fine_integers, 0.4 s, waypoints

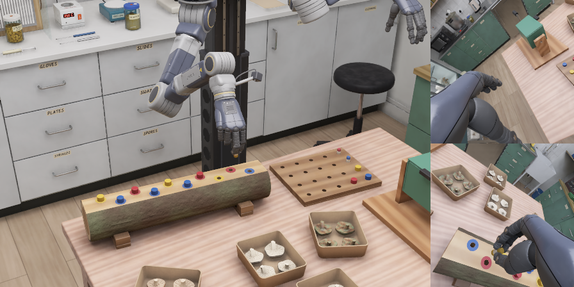R 541 -325 1046, 0 0 -100, 97 -23 0, 4, tips 15 37 124, 24 54 125, 6 57 125, -10 42 58, -22 40 53. L 458 319 1237, 0 0 -100, -100 0 0, 96, tips 15 12 123, 21 -106 124, 4 -106 125, -13 -107 122, -28 -104 102. Base. Camera 1801 -1053 1915, -76 40 -51, 47 88 -1
54075,-32475,104641,-24652,-19429,-53,356,1505,3720,12387,2385,5442,12532,613,5709,12505,-1027,4164,5805,-2162,4046,5290,45815,31892,123670,22213,-22204,-36,9600,1510,1200,12309,2106,-10565,12424,401,-10619,12530,-1250,-10691,12154,-2810,-10438,10221,0,0,0

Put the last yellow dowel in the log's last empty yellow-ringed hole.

55051,-38349,104425,-24957,-19145,10,0,1605,4433,12221,2283,5115,12452,605,5411,12387,-956,4115,5859,-2118,4049,5280,45813,31878,123674,22215,-22206,-35,9600,1510,1200,12309,2106,-10565,12424,401,-10619,12530,-1250,-10691,12154,-2810,-10438,10221,-1,2,-2
